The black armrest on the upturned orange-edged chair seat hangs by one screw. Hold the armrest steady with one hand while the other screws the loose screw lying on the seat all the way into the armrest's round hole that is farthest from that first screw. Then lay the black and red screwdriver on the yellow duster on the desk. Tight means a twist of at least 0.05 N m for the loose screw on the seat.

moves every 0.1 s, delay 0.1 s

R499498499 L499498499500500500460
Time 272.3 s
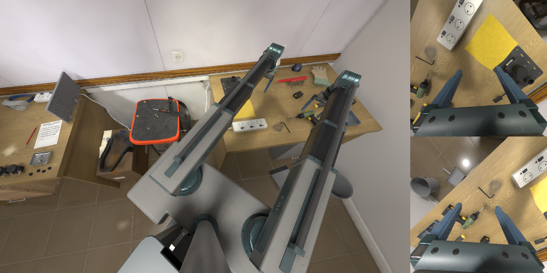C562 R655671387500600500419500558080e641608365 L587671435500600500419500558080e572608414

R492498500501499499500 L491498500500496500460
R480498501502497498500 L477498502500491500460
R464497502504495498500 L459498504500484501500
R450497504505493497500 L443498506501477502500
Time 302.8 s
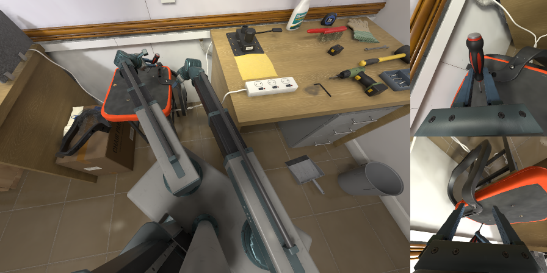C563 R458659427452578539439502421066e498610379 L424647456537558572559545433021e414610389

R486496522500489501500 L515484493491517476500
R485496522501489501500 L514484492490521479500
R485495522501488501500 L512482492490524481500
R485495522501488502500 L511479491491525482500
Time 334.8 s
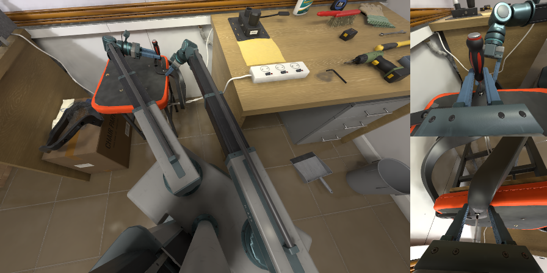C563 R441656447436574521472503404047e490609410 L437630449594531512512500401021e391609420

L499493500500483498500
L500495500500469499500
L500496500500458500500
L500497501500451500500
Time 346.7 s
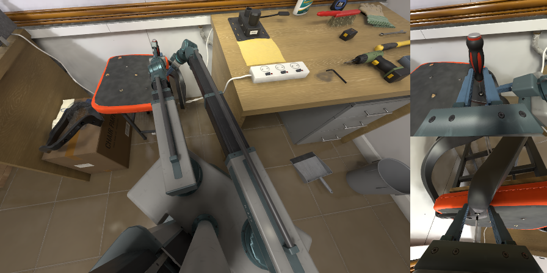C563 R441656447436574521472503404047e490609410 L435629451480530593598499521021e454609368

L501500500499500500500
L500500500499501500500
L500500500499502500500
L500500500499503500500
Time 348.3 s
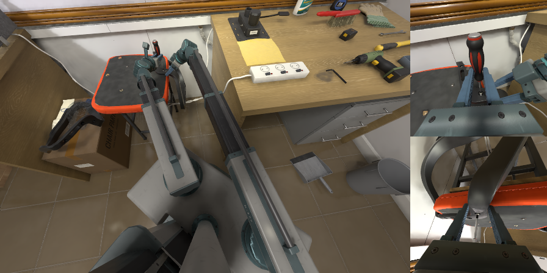C563 R441656447436574521472503404047e489609410 L435630451516533593599499484021e438609370

L502499499500531501500
L502499499500530501500
L502499499500531501500
L502498498500531501500
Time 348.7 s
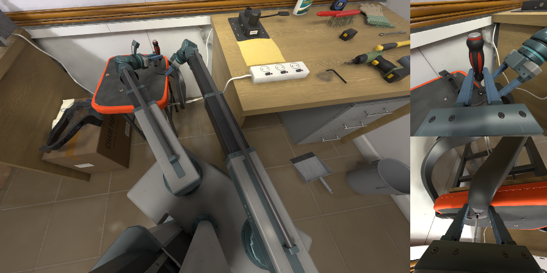C563 R441656447436574521472503404047e490609410 L436630451555532577582499442021e418609379

L502498498501531501500
L501498498501531501500
L501498498500530501500
L500498498500530501500
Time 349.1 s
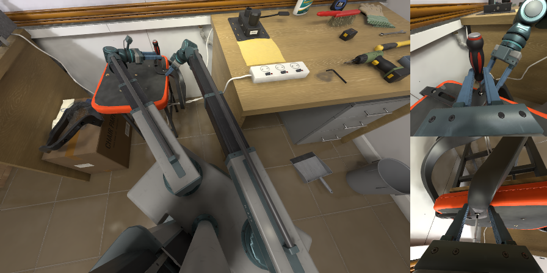C563 R441656447436574521472503404047e490609410 L437630450583532545548500412021e400609398

L500498498500527501500
L500498498500522501500
L500498498501513501500
L499497499501504500500
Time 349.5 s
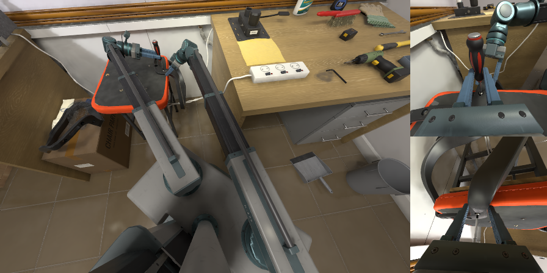C563 R441656447436574521472503404047e490609410 L437630450594532513513500401021e392609418

L498494499501499499500
L498492500500495498500
L499493500500483498500
L500494500501469499500
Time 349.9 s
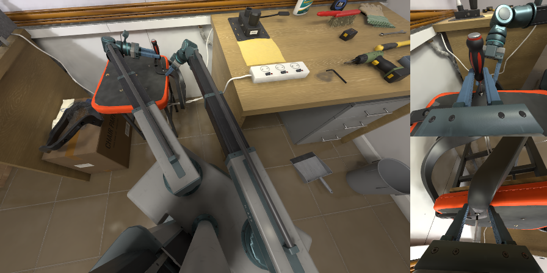C563 R441656447436574521472503404047e490609410 L436629450594530517518500402021e391609419

L500496500501457500500
L499497501500451500500
L499498501499449500500
L499498501499450500500
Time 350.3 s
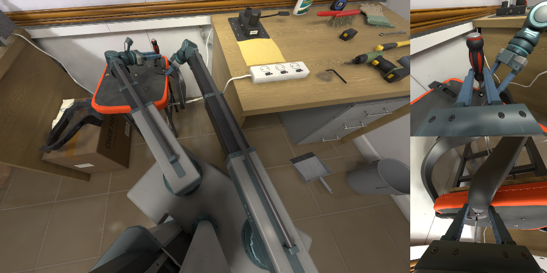C563 R441656447436574521472503404047e490609410 L436628450566530569573500431021e405609389

L498498500500451500500
L497498499500454500500
L498497498500463501500
L499496499501474501500
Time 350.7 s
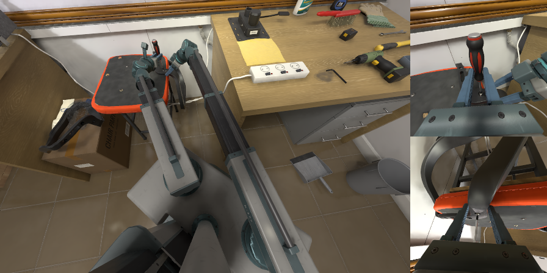C563 R441656447436574521472503404047e490609410 L435629451507531595600499493021e437609369

L500497500500482500500
L500498500500486500500
L500498500500490500500
L500498500500495500500
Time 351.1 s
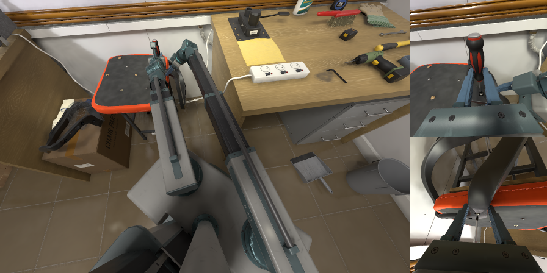C563 R441656447436574521472503404047e490609410 L435628451482530594598500518021e452609368

hold
hold
L501499499
L501499498499500500500
L500500499
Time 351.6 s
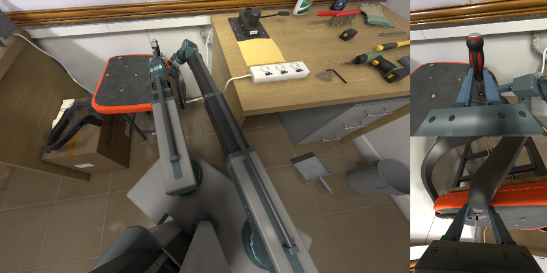C563 R441656447436574521472503404047e490609410 L435629451480530593598500521021e454609368

hold
L500499500499500499500
L501500500499501499500
L501500500499502500500
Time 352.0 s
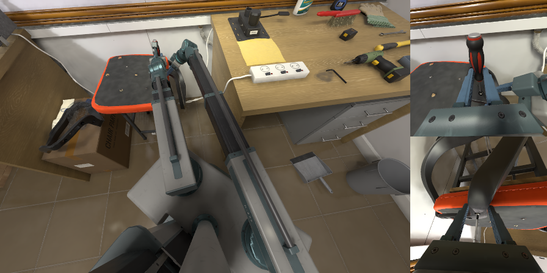C563 R441656447436574521472503404047e490609410 L435629451480531593598499521021e454609369

L501500499499504500500
L500500499499506500500
L500500499499507499500
L501499499499505500500
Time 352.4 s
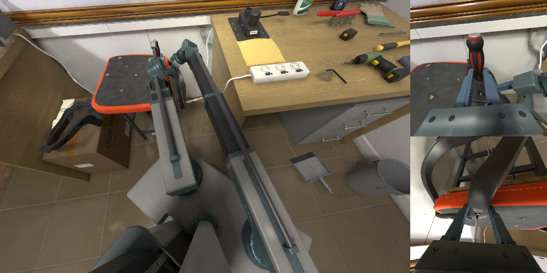C563 R441656447436574521472503404047e490609410 L435630451485532594599500515021e452609368

hold
hold
hold
L500499500499505499500
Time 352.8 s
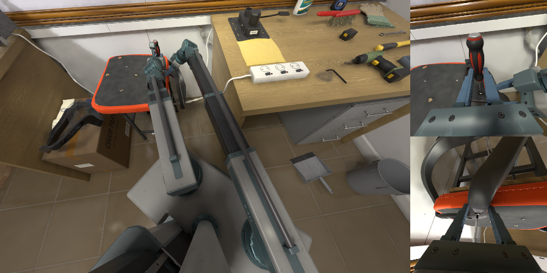C563 R441656447436574521472503404047e490609410 L435630451489532594599500511021e450609368

L500500500499510499500
L501500500499516500500
L502500500499522501500
L502500500499527501500
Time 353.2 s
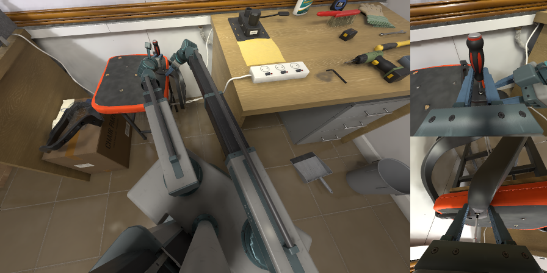C563 R441656447436574521472503404047e489609410 L435630451506533594600499494021e443609369

L502500500499530501500
L502499500500530501500
L502499499500530501500
L502499499500531501500
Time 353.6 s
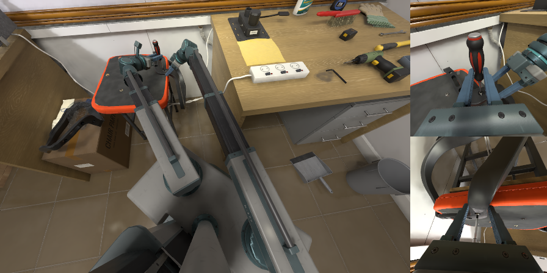C563 R441656447436574521472503404047e490609410 L436630451550533580585499448021e418609379

L502499498500531501500
L502499498500531501500
L501499498500531501500
L501499498500531501500
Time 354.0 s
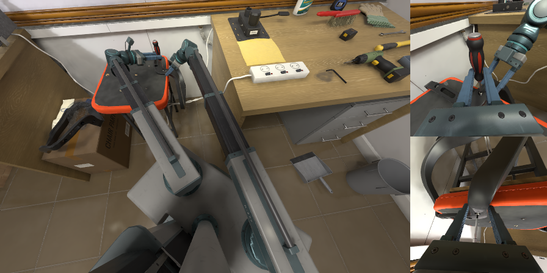C563 R441656447436574521472503404047e490609410 L437630450580533550553500415021e400609398

L501499498500530501500
L501499498500527501500
L500498498501522501500
L500498499501513501500
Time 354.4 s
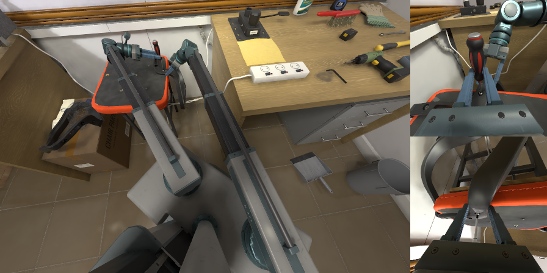C563 R441656447436574521472503404047e490609410 L437630450593533519520500402021e393609414

L500497500500504500500
L498494500501500499500
L498492499501496498500
L498493500501483498500
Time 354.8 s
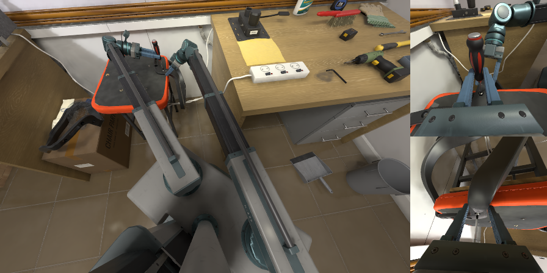C563 R441656447436574521472503404047e490609410 L436629450594531514515500401021e391609419

L500494500500469499500
L500496500500457500500
L500497501500451500500
L499497501500449500500
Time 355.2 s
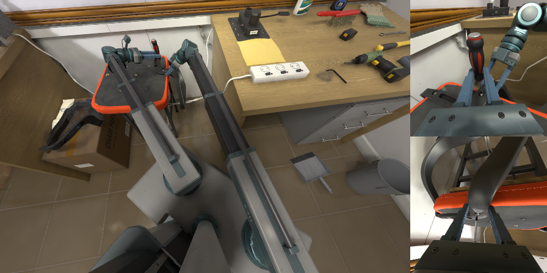C563 R441656447436574521472503404047e490609410 L436628450577530556559500419021e399609398

L499498501500450500500
L498499500499452500500
L497499499499454500500
L498497498500463500500
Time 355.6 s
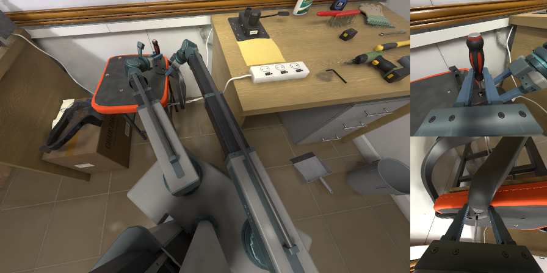C563 R441656447436574521472503404047e490609410 L436629451521531593598499478021e429609372

L499496498501474501500
L499497500500481501500
L500498500500486500500
L500498500500490499500
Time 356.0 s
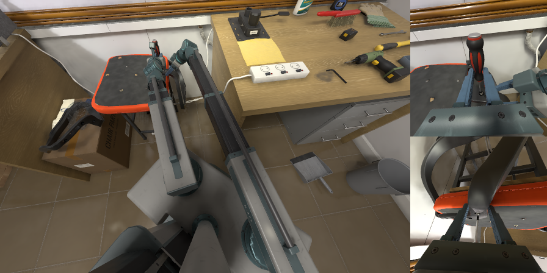C563 R441656447436574521472503404047e490609410 L435629451486530594599500515021e450609367

hold
hold
hold
L501499500499500500500
